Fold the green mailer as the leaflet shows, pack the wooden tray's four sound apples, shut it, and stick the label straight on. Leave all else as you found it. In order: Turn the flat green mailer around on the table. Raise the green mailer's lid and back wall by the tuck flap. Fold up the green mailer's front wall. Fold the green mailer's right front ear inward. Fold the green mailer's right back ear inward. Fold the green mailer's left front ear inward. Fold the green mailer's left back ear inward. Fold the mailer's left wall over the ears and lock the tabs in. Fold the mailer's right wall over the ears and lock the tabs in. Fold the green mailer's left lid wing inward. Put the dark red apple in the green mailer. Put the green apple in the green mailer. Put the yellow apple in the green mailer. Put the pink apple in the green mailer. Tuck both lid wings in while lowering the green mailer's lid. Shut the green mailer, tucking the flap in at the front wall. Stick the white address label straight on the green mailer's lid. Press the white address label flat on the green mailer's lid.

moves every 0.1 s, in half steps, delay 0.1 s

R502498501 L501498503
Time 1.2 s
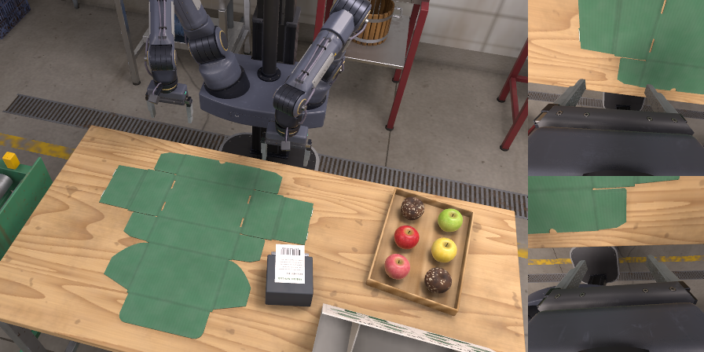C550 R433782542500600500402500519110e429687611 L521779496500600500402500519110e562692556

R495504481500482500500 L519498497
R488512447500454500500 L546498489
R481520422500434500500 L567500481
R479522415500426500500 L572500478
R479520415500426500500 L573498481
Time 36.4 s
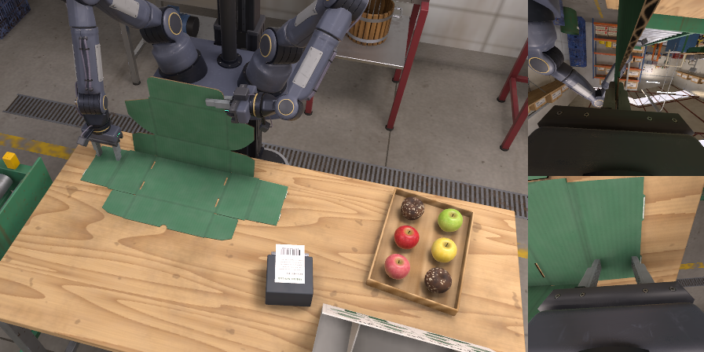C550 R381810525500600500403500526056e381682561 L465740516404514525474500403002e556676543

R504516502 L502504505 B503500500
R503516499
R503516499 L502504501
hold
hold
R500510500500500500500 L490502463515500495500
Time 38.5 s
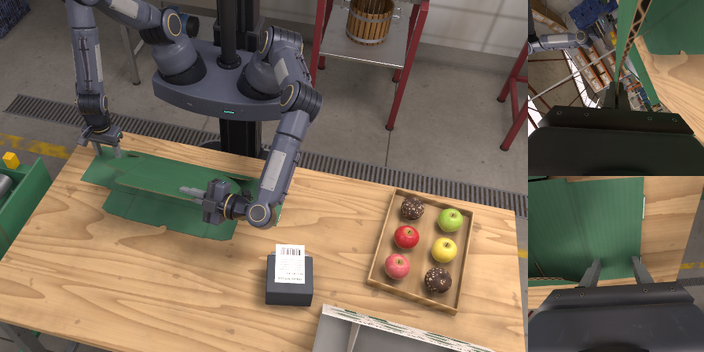C550 R381810525500600500404500526056e381681561 L449770458408508539485584448002e528726499

L499502497500496500500
hold
L500500500
hold
hold
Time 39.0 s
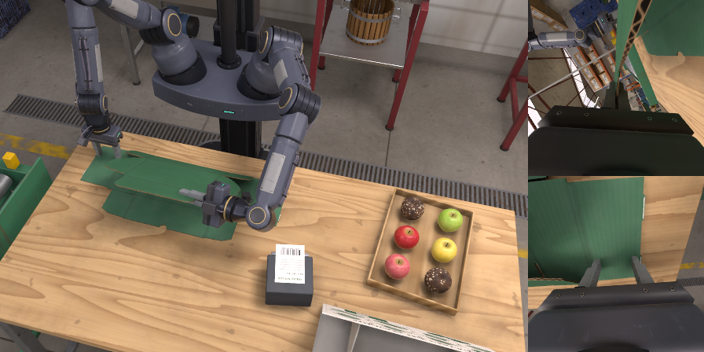C550 R381810525500600500404500526056e381682561 L449770458408508539486584448002e528726499

hold
hold
hold
hold
hold
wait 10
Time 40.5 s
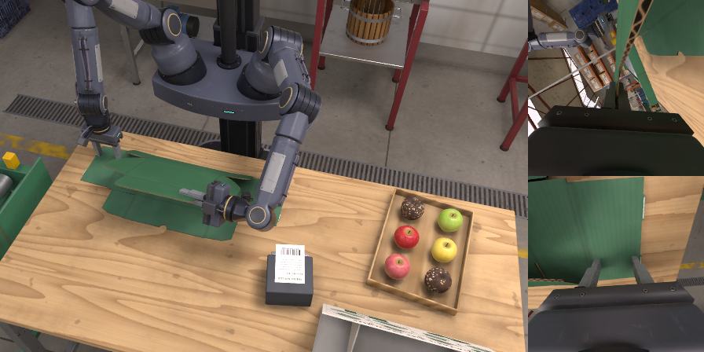C550 R381810525500600500404500526056e381682561 L449770458408508538486584448002e528726499

hold
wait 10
L505478515488496503500
L509452536475496507500
L517422568460496511500
L523410590451498514500
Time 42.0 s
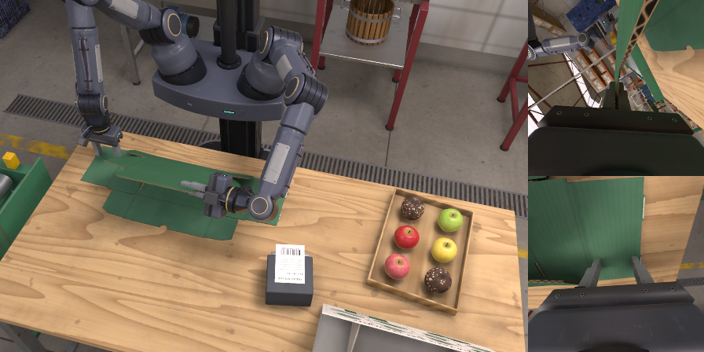C550 R381810525500600500403500526056e381681561 L450764463407509536484577438002e531719501

L530410613441500516500
L533418627439500515500
L537434637439502515500
L539448645437502515500
L538468640441502512500
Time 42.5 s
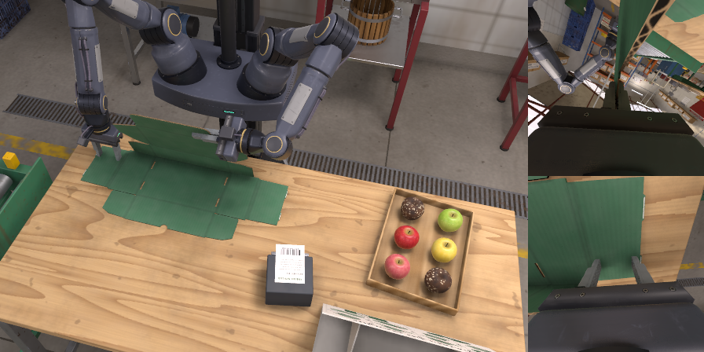C550 R381810525500600500403500526056e381682561 L460742497405512528476528407002e552685528

R499516497500500500491 L535484632446502510517
R501500483 L533498618452502510500
R501480466500502500483 L529506606457502510533
R512464455500514500500 L524510586465500507500
R525456461497528501496 L523508568472502505500
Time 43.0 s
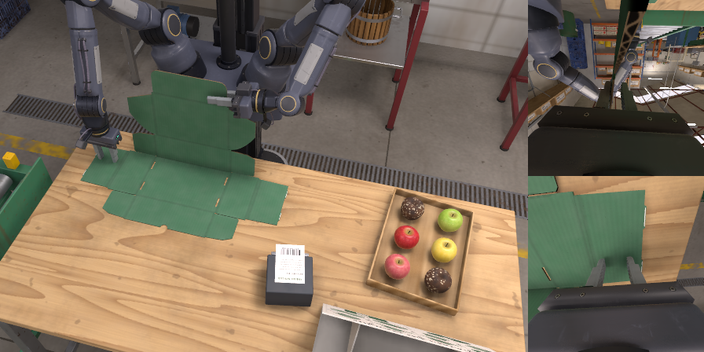C550 R382806519500600501404500529039e382681561 L467741525404513523475486404032e556672550

R547470472497548501500 L545500532483502504500
R562488483500564500497 L570494499
R572498489500572500500 L583494472500500496500
R571498491500572500497 L577502457501500487490
R571498491500574500500 L543522418500498470500
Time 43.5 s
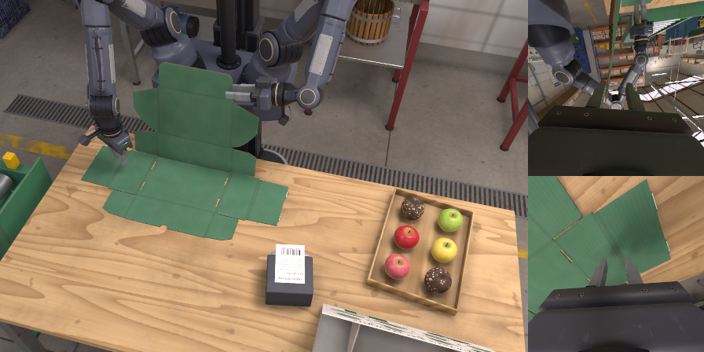C550 R397802514500600500433500574029e396677556 L483741524404517522475480405035e556669557

R569498490500574500496 L505546385500496450480e505518457
R569498490500574500500 L482558364499494441500
R569498490498574499497 L476560357498492438483
R569498490498574499500 L474560361498492438500
R567502489500572500500 L472562362497492436494
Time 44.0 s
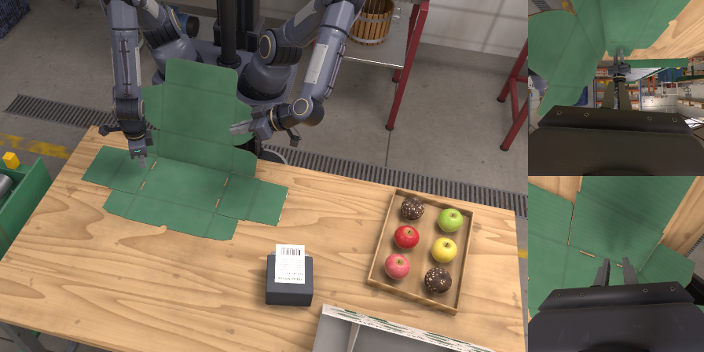C550 R415802511500600500492500600022e415676552 L481754492422560519471492404006e553675541

R558516492500560500500 L463566371496494438500
R544532495500546500500 L450572381493494440500
R522534499500526500500 L437578404490496446500
R508526501500510500497 L424582422487496449500
R501518503498502499497 L414586431486498451500
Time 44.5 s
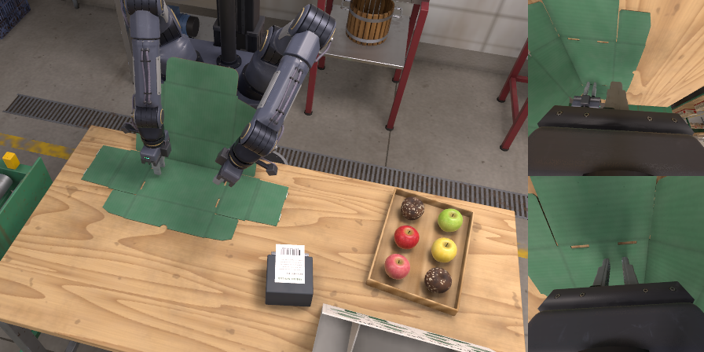C550 R424808509499600501527500596022e427681547 L468773464460591512473501404000e527685518

R499514502498500499497 L414584437486498455500
R499512502 L413588439486500455500
R499512502 L419586444486500457500
R497516501 L438582461490500467500
R497520501 L458580476492500477500
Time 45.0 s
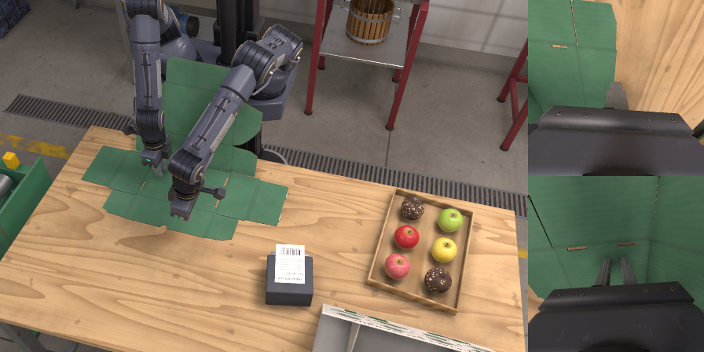C550 R424810510500600500527500596019e426682546 L449794449495600502474501404000e492706509

R497522501 L480574491
L493564501
L501540503
hold
hold
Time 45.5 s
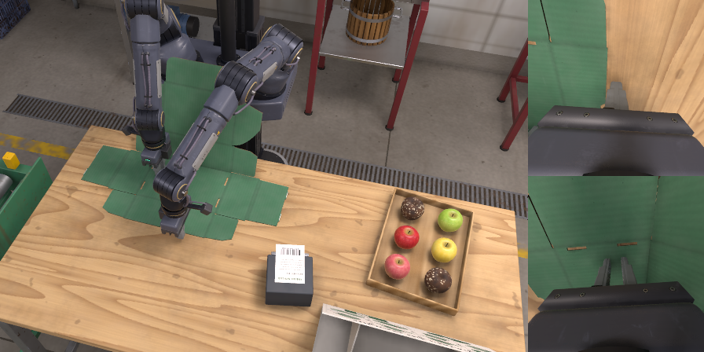C550 R424810510500600500527500596019e426682546 L447807448500600500474500404000e486716507

hold
hold
L497498501
hold
L497498501
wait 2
L501510503
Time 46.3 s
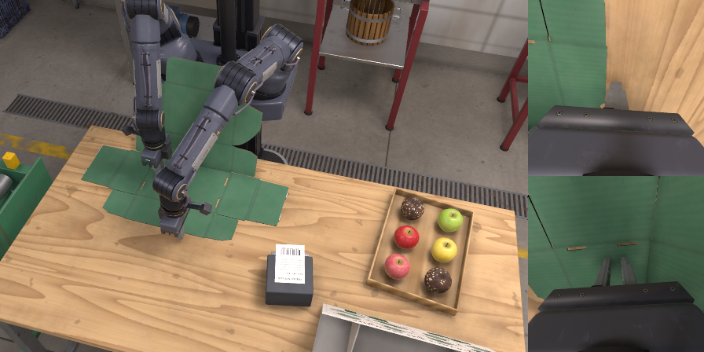C550 R424810510500600500527500596019e426682546 L446807448500600500474500404000e486716507

L500520504
L501520507
L502510510
L503504512
L505502519
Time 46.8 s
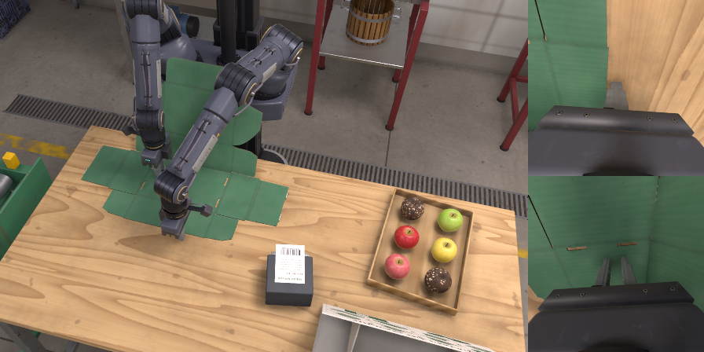C550 R424810510500600500527500596019e426682546 L446810449500600500474500404000e486717507

L504498517
L502490510
L501474507
L502458510
L504450517
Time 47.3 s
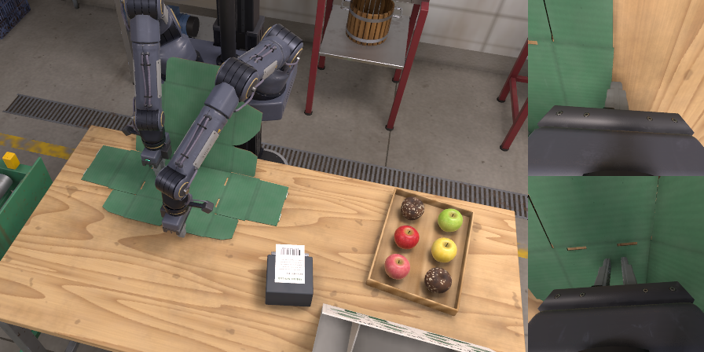C550 R424810510500600500527500596019e426682546 L447807451499600499474499404000e487711509

L506448522
R497522501500500500500 L505450528e518456514
L506456531
L505468528
L502482516
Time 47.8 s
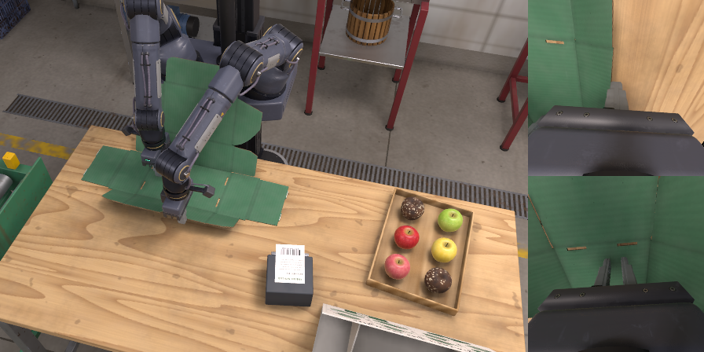C550 R424810510500600500526500596019e426682546 L449796456500600499474499404000e491700513

L495494491
L489506465
L487532453
L489556459
L494572478
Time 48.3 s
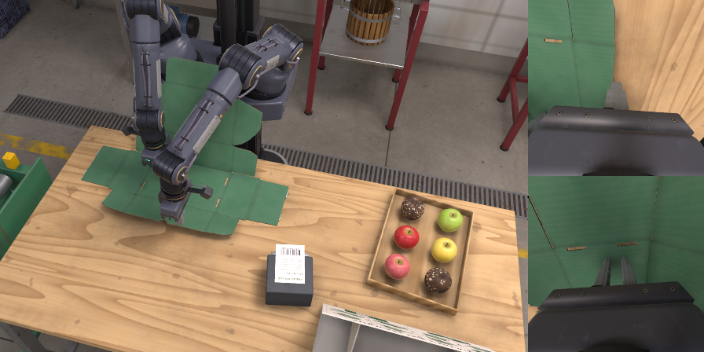C550 R424810510500600500526500596019e426682546 L447799450500600500474500404000e487711509

L498568495
L501542503
L501516503
hold
hold
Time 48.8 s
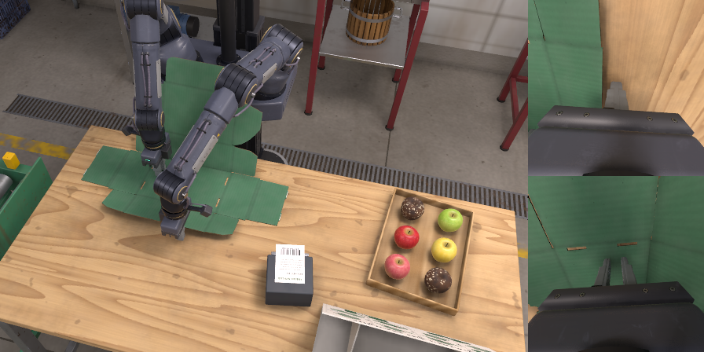C550 R424810510500600500526500596019e426682546 L446810449500600500474500404000e486717507

L503494508
L507488518
L507476518
L505468515
L503460514502500505500
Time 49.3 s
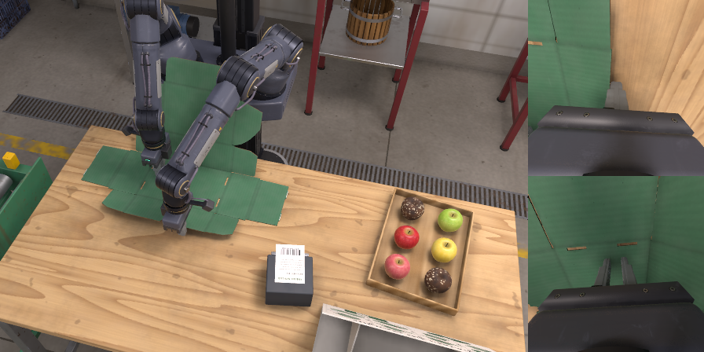C550 R424810510500600500526500596019e426682546 L448806451500600500474500404000e488711508

L505456519504500510500
L506456526506500518500
L509456534506500522500
L513458542507500525500
L515466547509500525500
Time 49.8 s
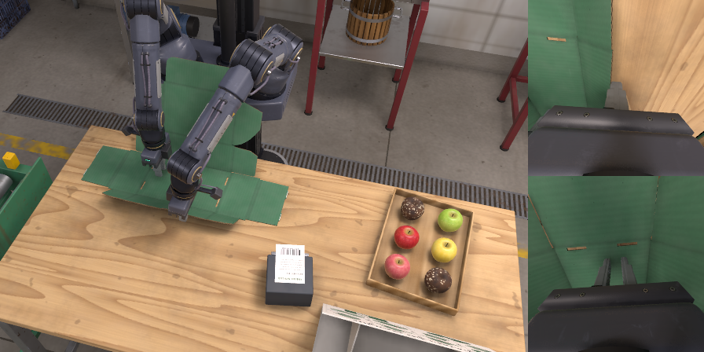C550 R424810510500600500526500597019e426682546 L449795458484599503474499403000e499698511

L516478555510500524500
L517494562507500520500
L521512574507500514500e556476511
L521524578505500509500
L521528578504502506500
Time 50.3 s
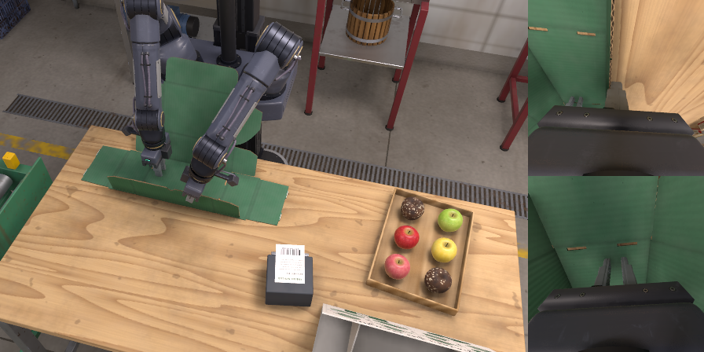C550 R424810510500600500526500597019e426682546 L454793473468594508474499403000e514690514

L518526575
L515530561
L510524539
hold
hold
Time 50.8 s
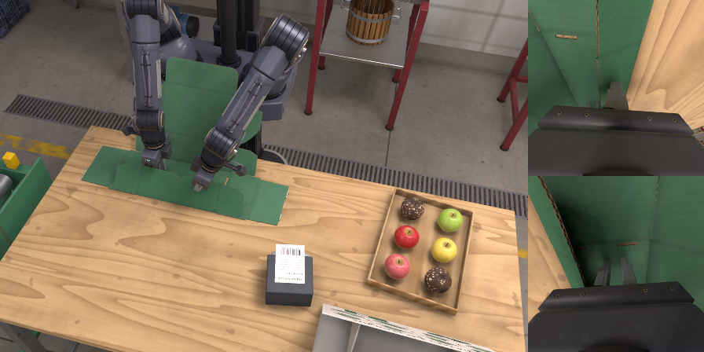C550 R425810510500600500526500597019e426682546 L457798484466594508474498403000e517687516

hold
L501504509
hold
L501502503
L496492474505500504500
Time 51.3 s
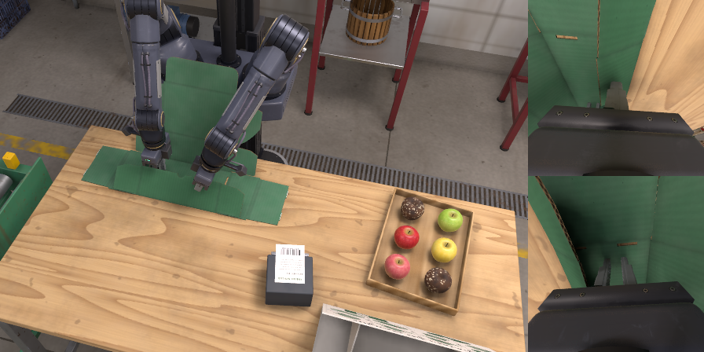C550 R425810510500600500526500597019e426682546 L457798484466594508474499404000e517687516

L492484438506500511500
L504490408508500523500
L526504402510500533500
L547514409511500541500
L557518422511500546500
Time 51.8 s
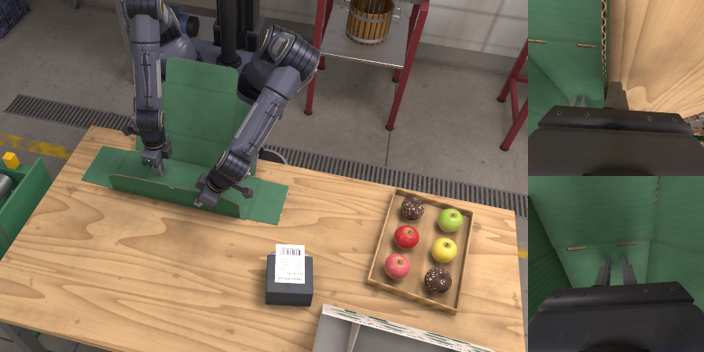C550 R425810510500600500526500597019e426682546 L460797464447583515474501404000e529703507

L564522451512500544500
L568526477511498541500
L576530491511498541500e586596502
L572528494510500539500e571594506
L545516497505500524500e540560504
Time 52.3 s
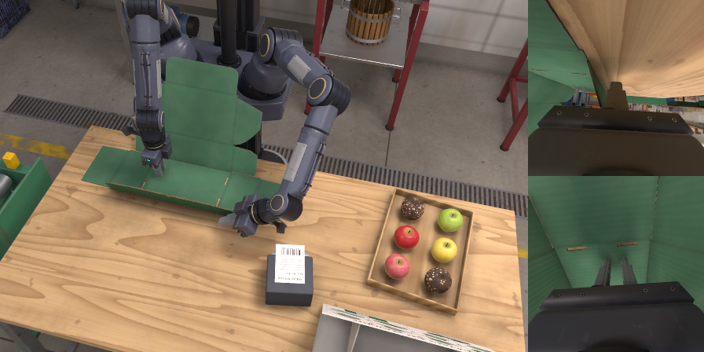C550 R425810510500600500526500597019e426682546 L478804457420557522474500403000e550727504

hold
hold
hold
hold
L499500502500500500500
L499500513
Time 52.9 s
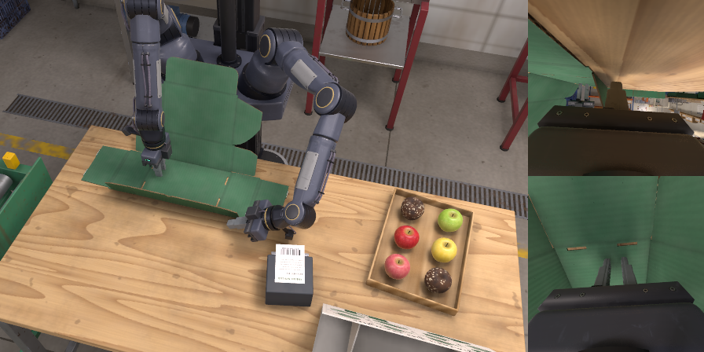C550 R425810510500600500526500597019e426682546 L481804457418553522474500403000e552730505

L501500533
L502498551
L500498556
L491496557
L480490557
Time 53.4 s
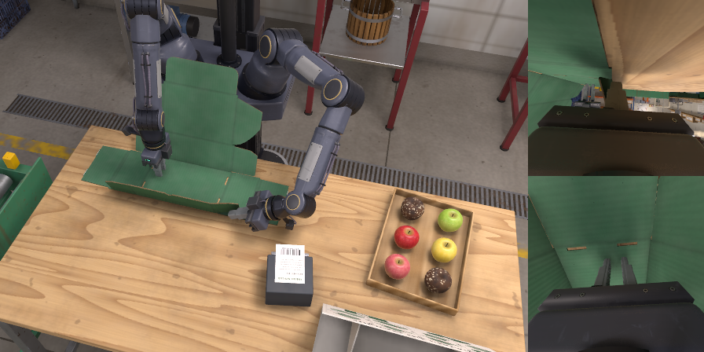C550 R425810510500600500526500597019e426682546 L481804468418553522474500403000e558724508

L467488558
L455488550
L447490538
L444492529
L446498514
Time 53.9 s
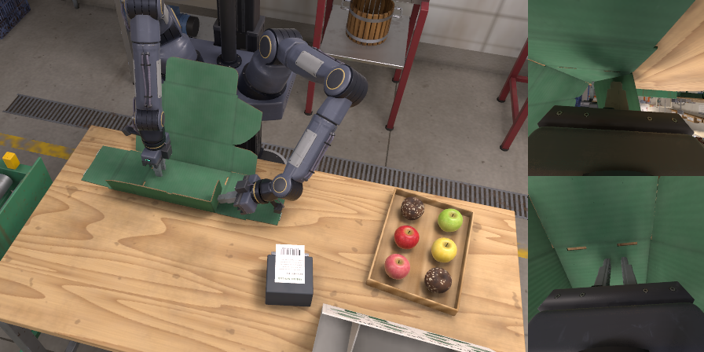C550 R425810510500600500526500597019e426682546 L470802479418553522474500403000e557719510

L446504503
L456508492
L466508488
L478506491
hold
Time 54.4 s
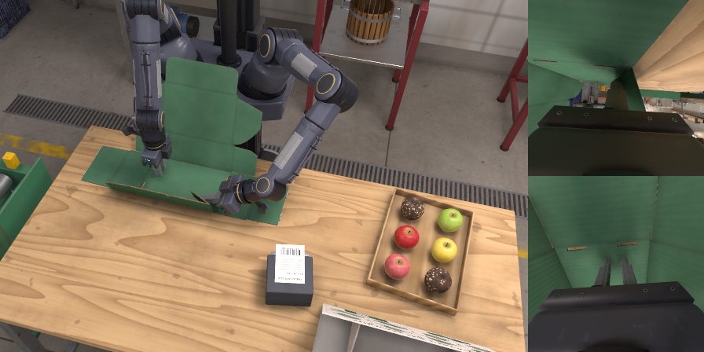C550 R425810510500600500526500597019e426682546 L460803478418553522474500404000e551721506

L496500498
L498500499
hold
hold
L512496507e517502507
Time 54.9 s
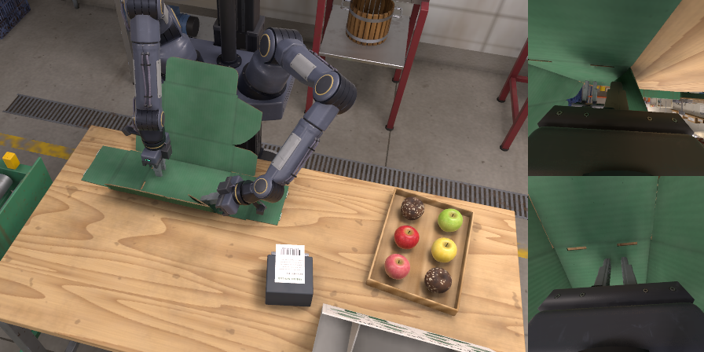C550 R425810510500600500526500597019e426682546 L460804477418553522474500403000e551721506

L536490517
L571488513
L597490498
L614494503
L612498532
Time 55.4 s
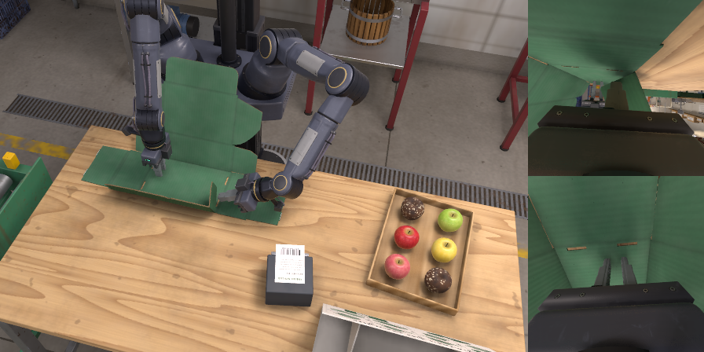C550 R425810510500600500526500597019e426682546 L479801479418553522474500403000e562718513

L609500566
L600500588
L582502598e561472571
L560508599
L537512598
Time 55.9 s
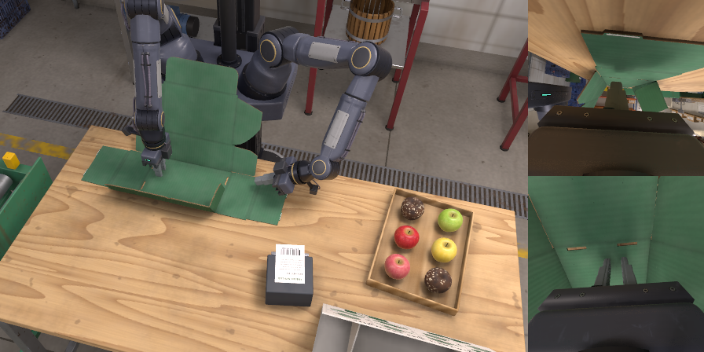C550 R425810510500600500526500597019e426682546 L503802500418553521474499403000e577711529

L516514596
L486510574
L450506546
L438502513
L450500485
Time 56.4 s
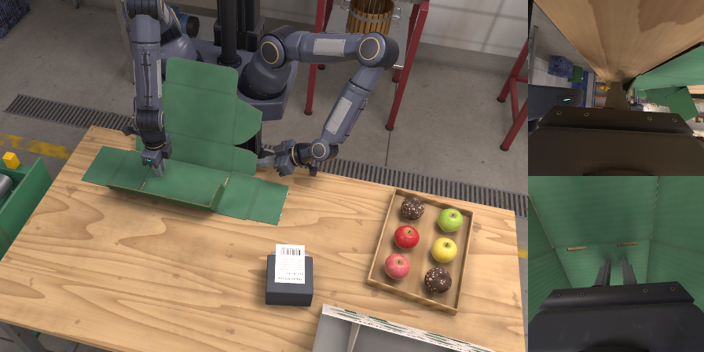C550 R425810510500600500526500597019e426682546 L497805515418553522474500403000e580710532

L469500465
L469500456
L468502463
hold
hold
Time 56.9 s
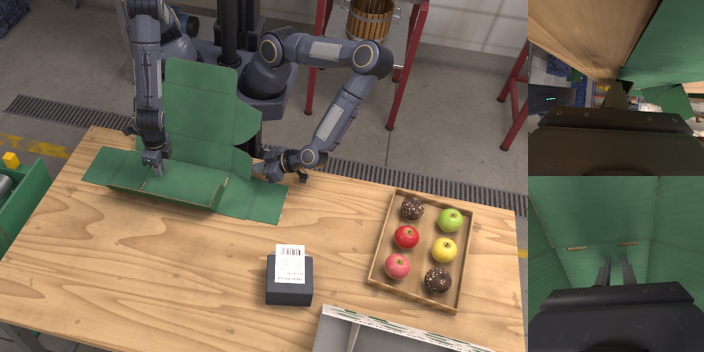C550 R424810510500600500526500597019e426682546 L492804507418553522474500403000e575712527

hold
hold
hold
L476492485
L455486472
L439484474
